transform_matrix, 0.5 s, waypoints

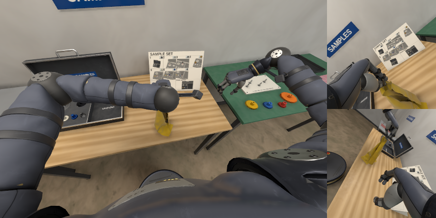R 451 -437 253, 2 4 -100, 28 96 4, 45, tips 15 17 125, 24 76 125, 6 76 125, -10 40 66, -21 39 60. L 463 -100 290, 28 -4 -96, -95 11 -28, 0, tips 13 -39 125, 25 -47 125, 6 -51 125, -10 -43 56, -22 -42 51. Base. Head -13 54. Camera 121 -16 677, 57 -13 -81, -22 -98 0
right matrix: -0.959 0.282 0.016 0.451 0.282 0.958 0.041 -0.437 -0.004 0.044 -0.999 0.253; gripper: 0.045; thumb: 0.015 0.017 0.125; index: 0.024 0.076 0.125; middle: 0.006 0.076 0.125; ring: -0.010 0.040 0.066; little: -0.021 0.039 0.060
left matrix: -0.119 -0.953 0.279 0.463 -0.993 0.112 -0.038 -0.100 0.005 -0.282 -0.959 0.290; gripper: 0.000; thumb: 0.013 -0.039 0.125; index: 0.025 -0.047 0.125; middle: 0.006 -0.051 0.125; ring: -0.010 -0.043 0.056; little: -0.022 -0.042 0.051
base: 0.000 0.000 0.000
head: -0.219 0.950

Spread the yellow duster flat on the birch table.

right matrix: -0.941 0.337 0.019 0.472 0.338 0.940 0.040 -0.415 -0.004 0.044 -0.999 0.242; thumb: 0.015 0.016 0.125; middle: 0.006 0.077 0.125
left matrix: -0.066 -0.976 0.206 0.464 -0.998 0.065 -0.012 -0.010 -0.002 -0.206 -0.979 0.202; thumb: 0.018 -0.064 0.114; index: 0.020 -0.038 0.121; middle: 0.005 -0.042 0.120; ring: -0.010 -0.043 0.055; little: -0.021 -0.041 0.052
